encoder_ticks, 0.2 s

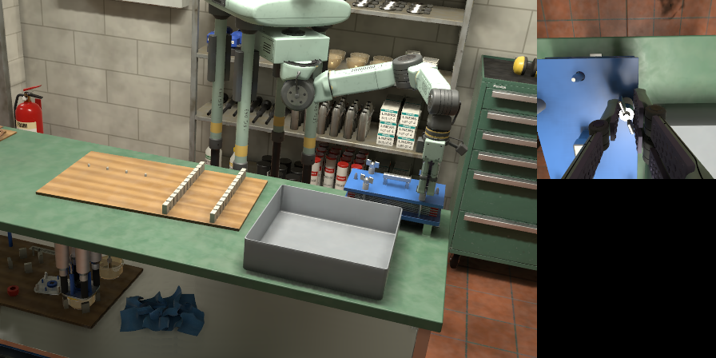R joints -56 108 90 85 72 91 -75, 778 115 145, 0 0 -100, 72 -70 0, 15. Torso joints 603. Base. Camera 1988 -1041 870, -80 43 -42, 45 89 7
1414,3280,3077,3018,2866,3084,1191,15,603,0,0,2048

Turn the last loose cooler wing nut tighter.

1417,3258,3055,3016,2889,3104,1497,13,603,0,0,2048
